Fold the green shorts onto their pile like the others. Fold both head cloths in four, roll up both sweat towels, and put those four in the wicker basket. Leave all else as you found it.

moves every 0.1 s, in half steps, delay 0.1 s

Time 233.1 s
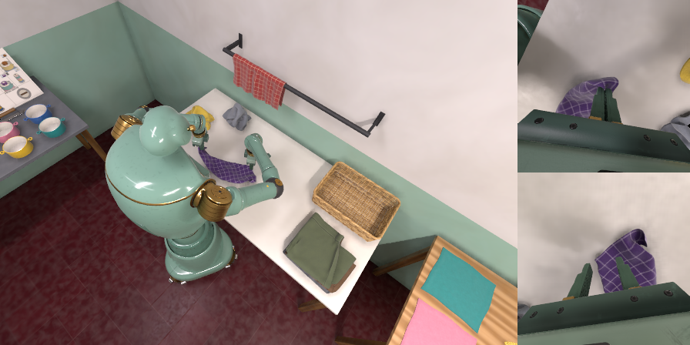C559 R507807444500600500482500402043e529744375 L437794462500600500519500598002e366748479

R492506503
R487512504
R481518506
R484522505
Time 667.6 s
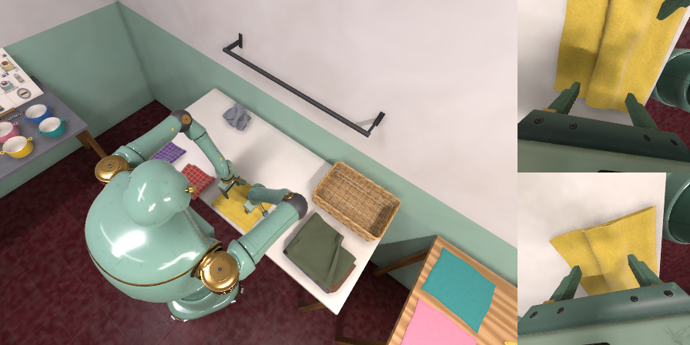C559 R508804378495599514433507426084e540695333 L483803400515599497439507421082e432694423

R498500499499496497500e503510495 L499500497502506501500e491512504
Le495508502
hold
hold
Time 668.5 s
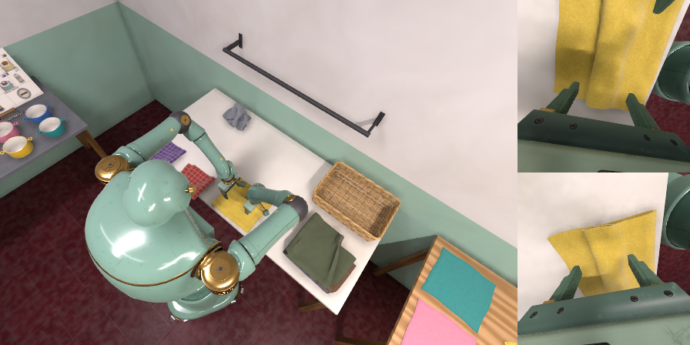C559 R508805378494599512436505424084e541698331 L483805400512599496436505424085e430698423

R503528504491500504500e499546488 L504526502494500508500e491546495
R501530503491500504500e496550489 L502530501494500508500e489550495
R500532500493500505500e496550487 L500532500495500506500e488550494
R500532500496500504500e494548486 L500532500496500504500e488548492
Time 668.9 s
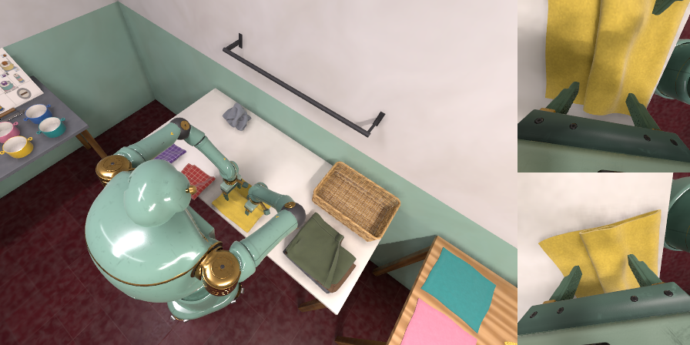C559 R508812379490599505436498424084e540709329 L483811400507599491435498424085e428709422

R501530498496500503500e490538493 L498530499496500503500
R501524498497500501500 L498524499
R500514500 L501516498
R500506500500500500500 L500508500500500500500
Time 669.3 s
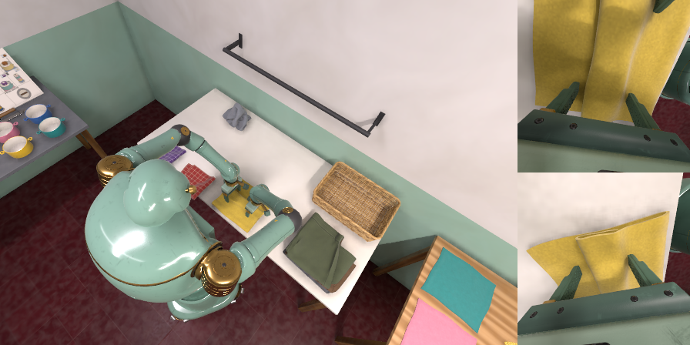C559 R509817379489599503436495424084e538715328 L483817400505599490435495424085e427715420

hold
hold
R498502499 L498500499
R500504500 L498502499
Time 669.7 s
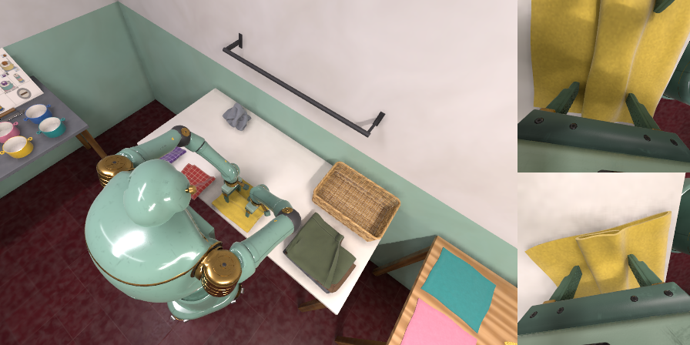C559 R508818379489599503436495424084e538715328 L483817400505599490435495424085e427715420

R500502500
L500500500500500500497
hold
hold
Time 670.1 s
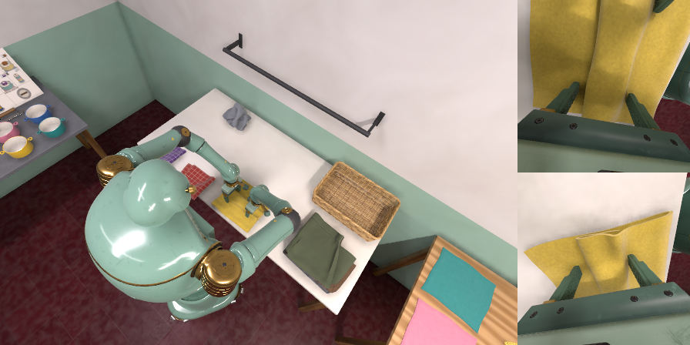C559 R508818379489599503436495424084e538716328 L483818400505599490435495424082e427715420

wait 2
R500502500 L501502498
R500504500 L501504498
R498502499 L500502500500500500503
hold
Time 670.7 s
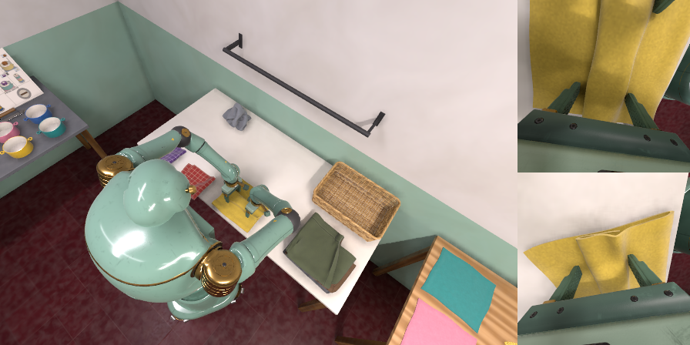C559 R508819379489599503436495424084e537716328 L483818400505599490436495424082e428716420

hold
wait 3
R500502500 L498504499
R500504500
L498504499
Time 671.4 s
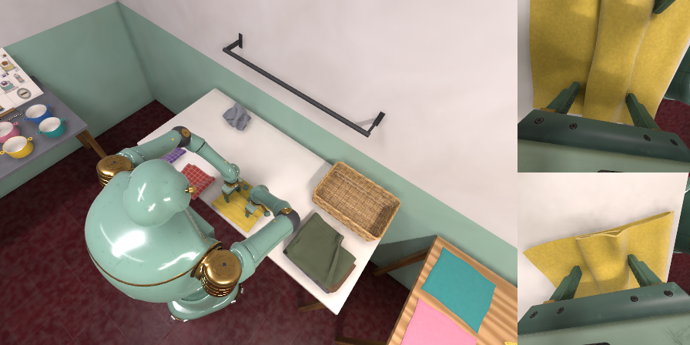C559 R508819379489599503436495424084e537716328 L483818400505599490436496424085e428716420

hold
hold
R500502500
R500504500
hold
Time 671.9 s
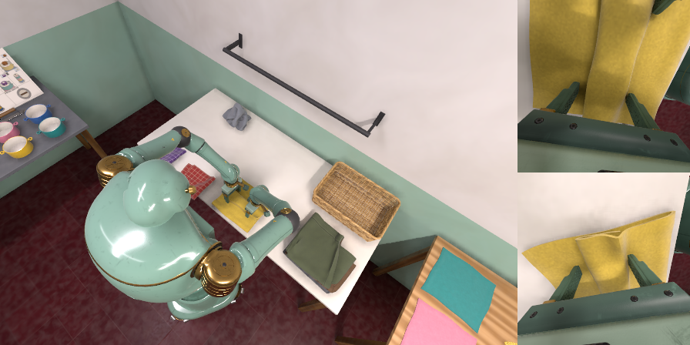C559 R508819379489599503436495424084e537716328 L483818400505599490436496424085e428716420

hold
R502504501 L502504501
R504504504 L504504504
R510502512 L508504511
R514502516 L512504517
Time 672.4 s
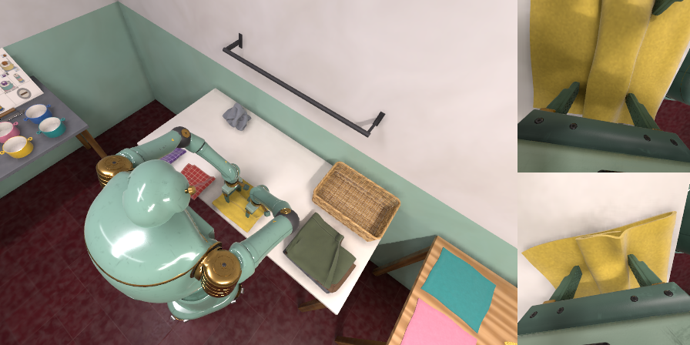C559 R509819380489599503436495424084e537717328 L484818401505599490436496424085e428716419

R519504521 L516504522
R521502524 L520504523
R520502526 L521504524
R522502527 L520504526
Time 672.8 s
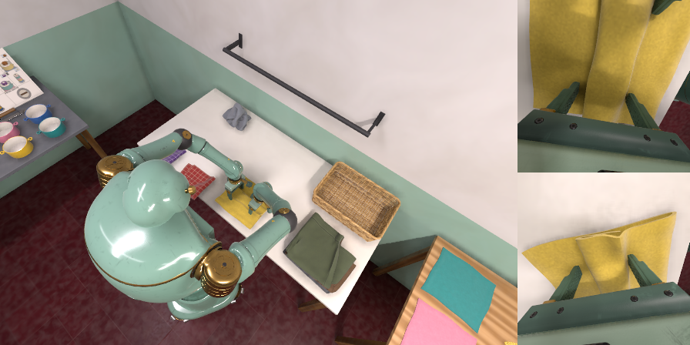C559 R513820385489599503436495424084e534719330 L489818406505599490436496424085e429718417

R525502526 L520504526
R523502525 L522504527
R520502526 L522504527
R522502527 L520504526
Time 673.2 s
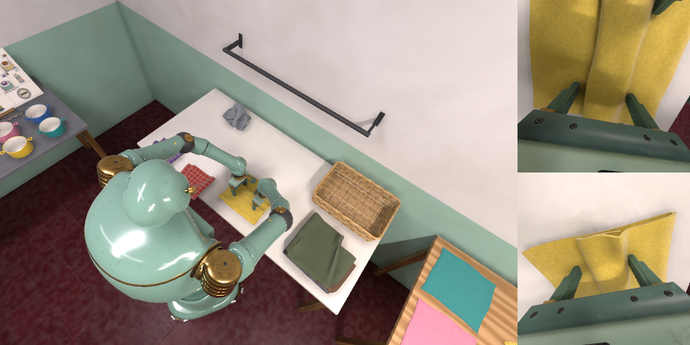C559 R518820391489599502436495424084e530721332 L494818412505599490436496424085e432721414

R522502527 L520504526
R523502525 L520504526
R520502523 L518504522
R515502519 L513504518
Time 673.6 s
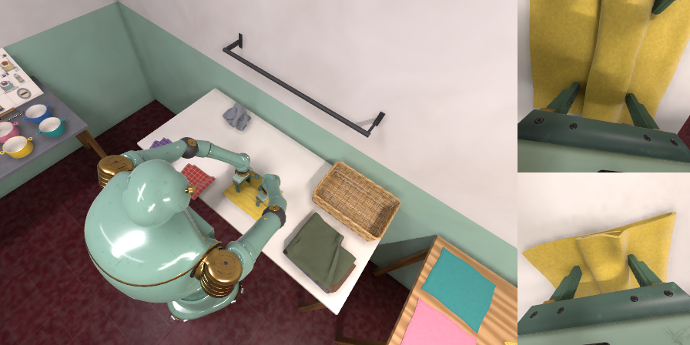C559 R523820396488599502436494424084e524724335 L498818417505599490436495424085e436723409

R510502512 L509504513
R505502507 L505504507
hold
R502502501
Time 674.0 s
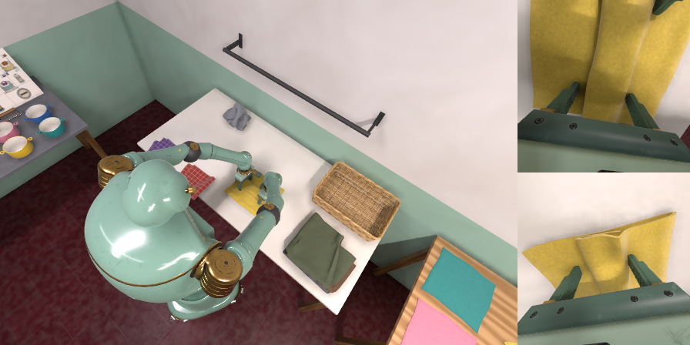C559 R524820398489599503436495424084e521725337 L500818419505599490436496424085e438724407

hold
hold
R502498501504500497500 L500502500501500498500
R502496501505500494500 L500498500504500496500
R500498500504500496500 L498498499504500496500
